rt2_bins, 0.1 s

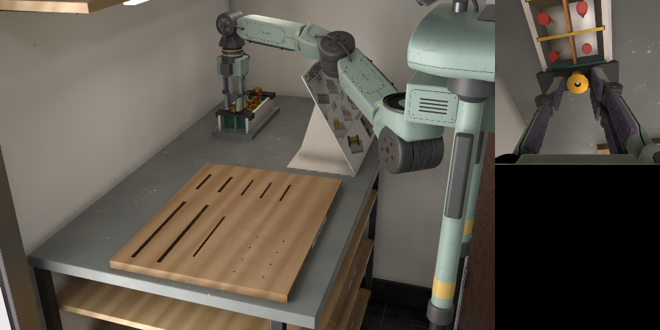R 826 -298 105, 0 0 -100, -100 6 0, 35. Base. Camera 1 1218 690, 42 -81 -42, -89 -45 -3

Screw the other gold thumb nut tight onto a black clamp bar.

0 128 128 128 128 128 164 180 128 128 128
